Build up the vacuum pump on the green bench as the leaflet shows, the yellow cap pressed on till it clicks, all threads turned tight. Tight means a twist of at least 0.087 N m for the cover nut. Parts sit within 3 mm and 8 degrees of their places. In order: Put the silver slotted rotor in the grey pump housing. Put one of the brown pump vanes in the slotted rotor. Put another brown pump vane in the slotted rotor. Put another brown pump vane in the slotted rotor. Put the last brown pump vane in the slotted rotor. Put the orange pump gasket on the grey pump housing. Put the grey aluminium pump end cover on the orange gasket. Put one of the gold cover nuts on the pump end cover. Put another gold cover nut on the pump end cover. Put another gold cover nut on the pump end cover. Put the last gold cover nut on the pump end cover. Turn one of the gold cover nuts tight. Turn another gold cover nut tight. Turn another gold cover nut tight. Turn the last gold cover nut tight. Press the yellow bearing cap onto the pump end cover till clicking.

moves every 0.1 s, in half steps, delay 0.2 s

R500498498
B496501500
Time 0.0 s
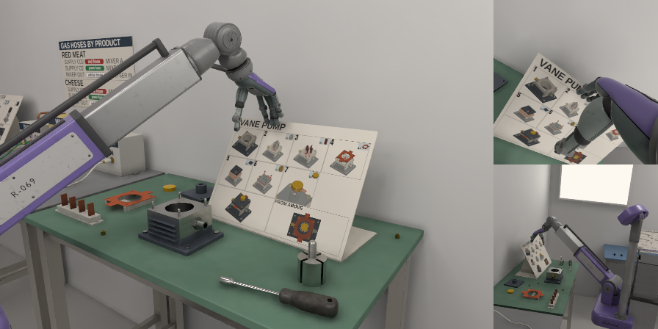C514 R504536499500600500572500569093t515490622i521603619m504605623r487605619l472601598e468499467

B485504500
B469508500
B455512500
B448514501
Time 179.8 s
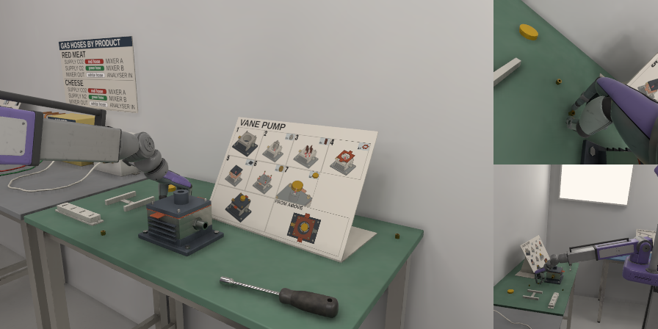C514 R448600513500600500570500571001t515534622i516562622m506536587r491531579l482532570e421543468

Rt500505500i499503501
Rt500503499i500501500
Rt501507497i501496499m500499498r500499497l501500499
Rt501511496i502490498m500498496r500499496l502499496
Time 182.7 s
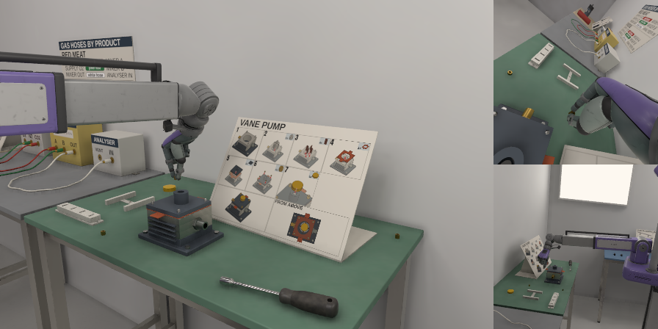C514 R452570500502600501426501567000t515538622i516558622m507532570r492529564l483531556e459518464

R513500462496398501500
R510512470496416501500
R507522479496440501500
R504520485498468500500
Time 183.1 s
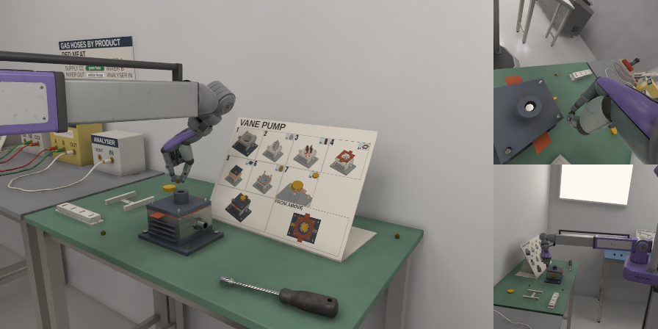C514 R455571493501600501400501506000t515538622i516558622m507532570r492529564l483531556e467518474

R501510492498486500500
R499500496
Rt502509497m500500499
hold
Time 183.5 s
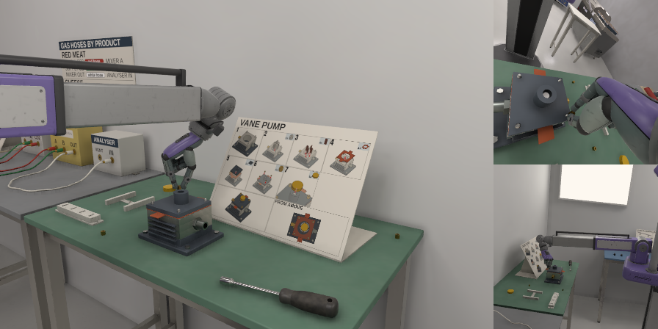C514 R456574490500600501402501479000t515538622i516558622m507532570r492529564l483531556e467521479

R502500498
R502504498500502500500
R501508496
R499508496
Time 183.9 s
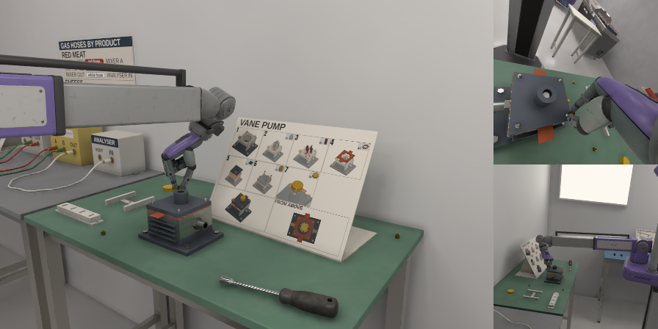C514 R456574491500600500402500478000t515538622i516558622m507533570r492529564l483531556e467522480

R499506496
hold
hold
hold
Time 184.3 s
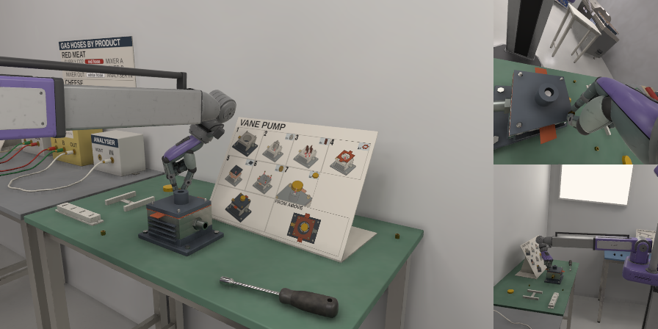C514 R456576490500600500402500479000t516538622i516558622m507533570r492529564l483531556e467523480

R500498498500546500500
R502498498500592500500
R501498496500622500500
R501498496502626500500
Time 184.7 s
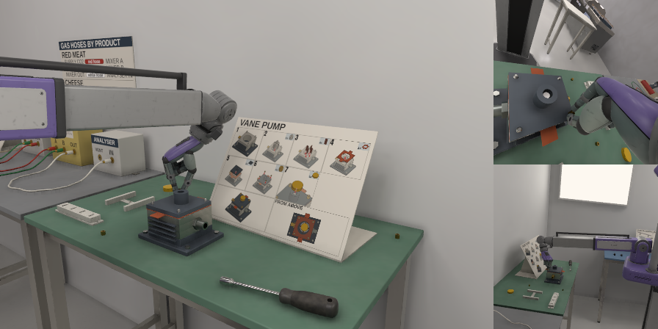C514 R456576490501600500400501496000t516538622i516558622m507533570r492529564l483531556e468523478

R499498496502628500500
R499498496502628500500
R499500496502628500500
R499500496502626498500
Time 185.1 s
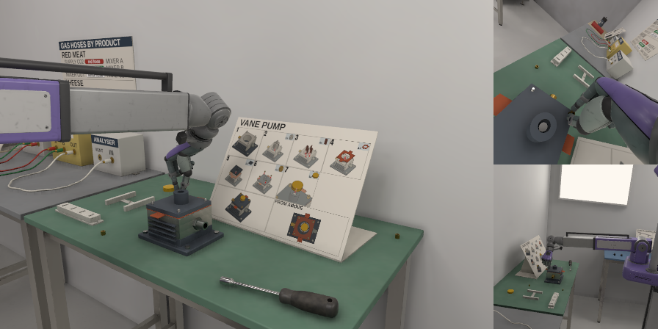C514 R456576490500600498429501570000t516538622i516558621m507533570r492529564l483531556e464523458

R499498496502626498500
R499498496502626498500
R499498496501624496500
R500498498501622496500
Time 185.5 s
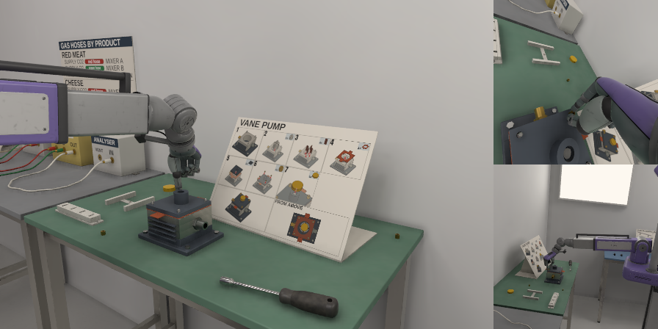C514 R456576490499600498504502600000t515538622i516558622m507533570r492529564l483531556e446523444

R498498498501622496500
R500500498501620496500
R500500498499622496500
R500498498497624496500
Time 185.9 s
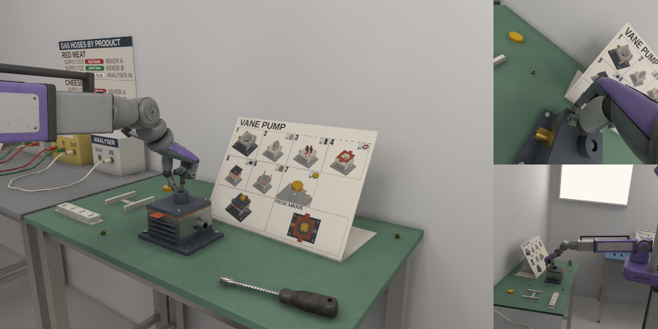C514 R456576490498600500574502567000t515538622i516559622m507533570r492529564l483531556e428523446

R500498498497626496500
R500498500498628498500
R502498500498628498500
R502498500498628500500
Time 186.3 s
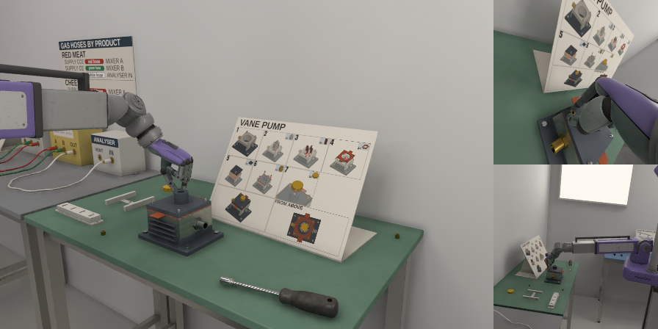C514 R456576490499600501600501493000t516538622i516559622m507533570r492529564l483531556e418523462

R500500498496628501500
R500500498498628500500
R500498498504628501500
R499498496516622500500
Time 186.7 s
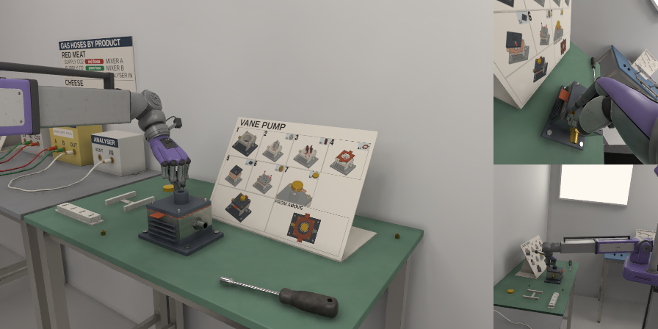C514 R456576490500600502561501421000t515538622i516558622m507533570r492529564l483531556e424523483

R499498494514588498500
R499498496508546499500
hold
hold
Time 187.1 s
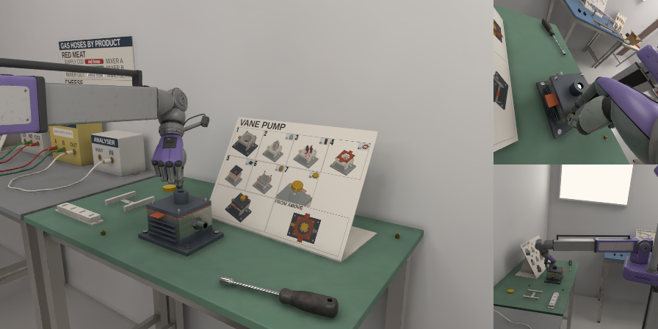C514 R456576490505600508497508400000t515538622i516558621m507532570r492529564l483531556e438522491

hold
R500498498500498500500t501506498i500496499r500500499
Rt500501500i500499500r500500499
R500498498500496500500t500499500i500501500r499500500l499500500
Rr499500500l499500500
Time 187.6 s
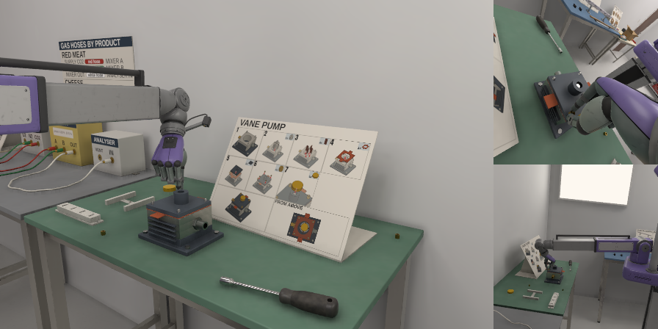C514 R456576490505600508495509400000t515538622i516558622m507532570r492529564l483531556e440522491

Rt500499500i500501500r500500499l501500500
R499498496500496500500t500499500i500501500r501500500l501500500
R502494498496482501500t500496500i499504501m500500501l501500501
R502490498492464501500t500494500i499506501m500501508r500500505l500501504
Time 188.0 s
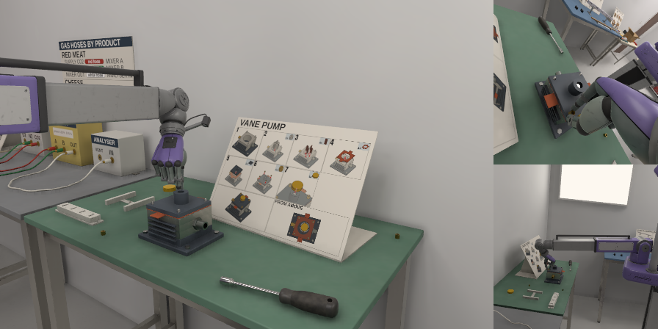C514 R456576490505600508497508400000t515536622i516560622m507533570r492529564l482531556e439522491

R502478500486444504500i499504501m500501510r499501510l500500506
R495472497486430504500m500500509l500500507
R473476482490418501500m499502508r499502508l500500509
R448488465496410501500m499503507r500502505l499501509
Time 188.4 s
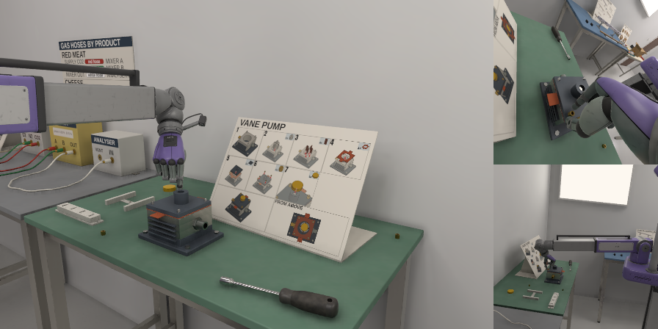C514 R456575490502600504517504402003t515531622i515565623m507533576r492529569l483532559e436521492

R431496453500408498500m499503506
R428498450500408498500l500501502
R430498450500408498500l500500502
R430500451500408500500
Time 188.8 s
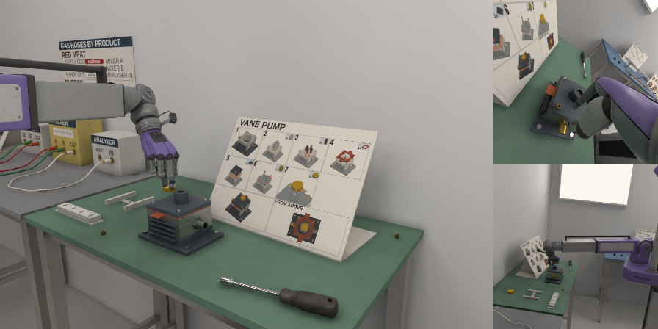C514 R448572486499600500568500426005t515530622i515565623m506536585r492531577l482532569e418520480

R430508451502408502500
R431522453502410500500
R444552460502426500500
R459576472500446500500
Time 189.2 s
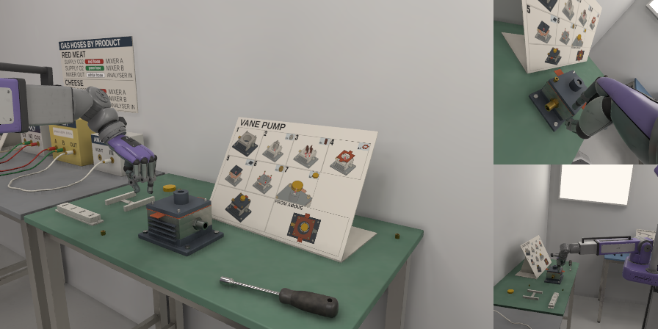C514 R435573477500600500598500479005t515530622i515565623m506536586r492532578l482532571e399520455

R480582485500472502500
R491568493500488502500
R499540496
hold
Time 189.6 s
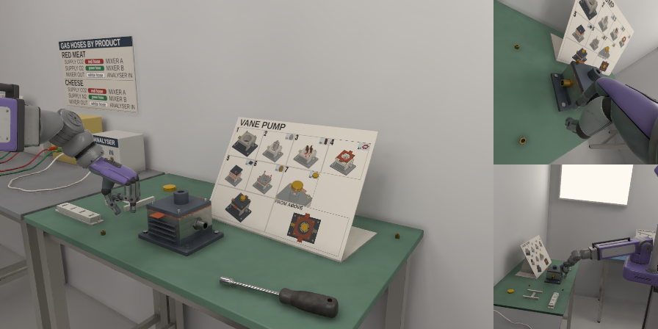C514 R426585471500600499598500518005t515530622i515565623m506536586r492532578l482532571e392530439

R502500498
hold
hold
hold
R502480500500480500500
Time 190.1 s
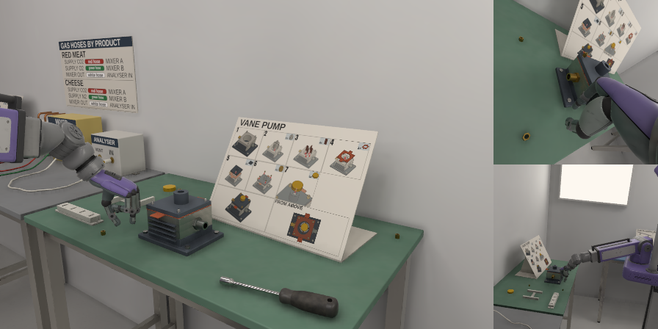C514 R426590471500600500598500519005t515530622i515565623m506536586r492532578l482532571e392534439

R503460506500456500500
R510450525500432500500
R517456548502418500500
R527474575502414500500
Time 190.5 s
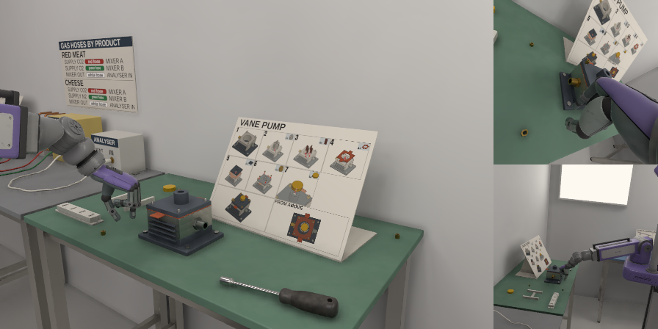C514 R426586472500600499593500536005t515530622i515565623m506536586r492532578l482532571e393531436

R534492592502418500500
R526506593502418502500
R510510579502412502500
R479510537502408502500
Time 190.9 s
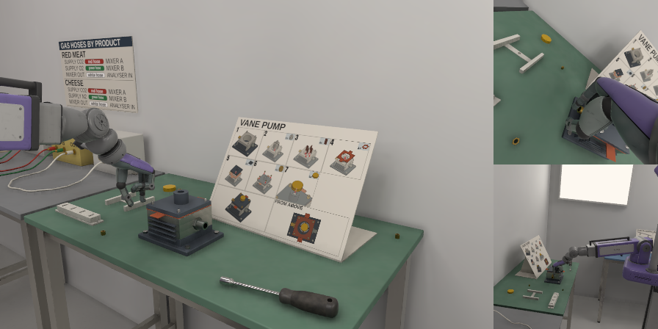C514 R431582487500600499561501579005t515530622i515565623m506536586r492532578l482532571e404527439

R451510495502408502500
R425510458502416502500
R416510439502426502500
R422522435503438504500
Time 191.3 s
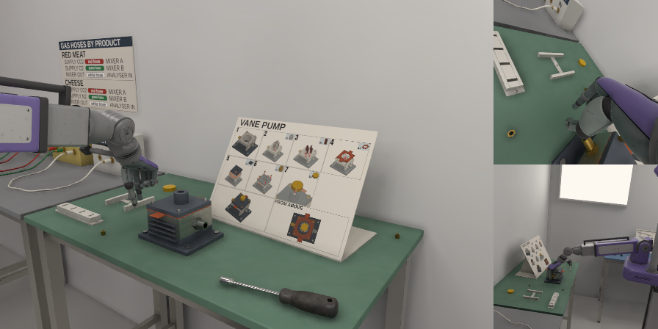C514 R426584492501600499507501600005t515530622i515565623m506536586r492532578l482532571e415529444

R431536439501448504500
R451550457499464504500
R468556472498476502500
R484556486
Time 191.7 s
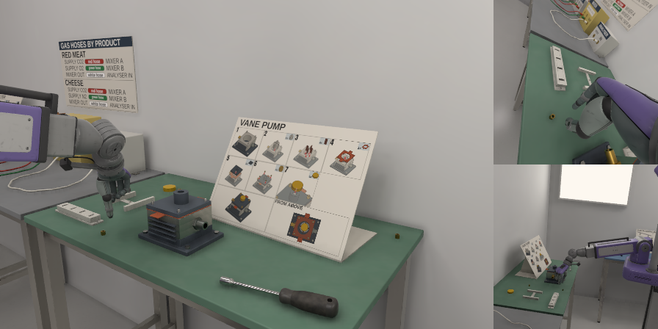C514 R412589482501600500469500595005t515530622i515565623m506536586r492532578l482532571e412532435

R493548493
R499530496
hold
hold
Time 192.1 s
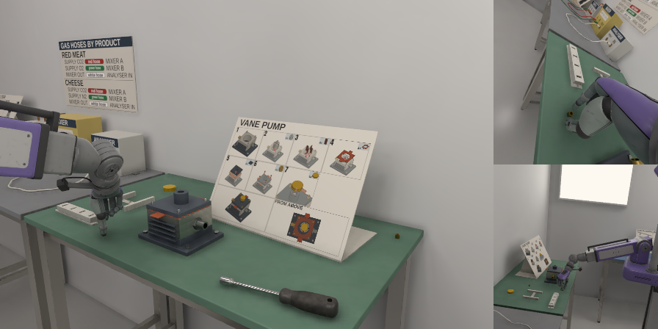C514 R409599479500600500462500592005t515530622i515565623m506536586r492532578l482532571e411541434

hold
Rt500504500i501497500
Rt500506500i501495499
hold
Rt500506499i500496499
Rt500505500i499503501
Rt500505500i499504501
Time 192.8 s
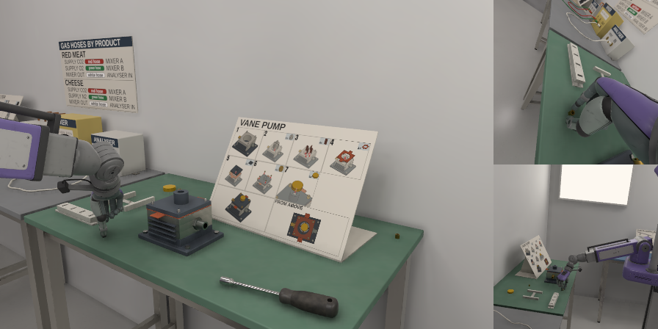C514 R409600479500600500462500592000t515534622i516561622m506536586r492532578l482532571e412542434

hold
Rt500506500i500498500
Rt500506499i501496499
Ri501495499
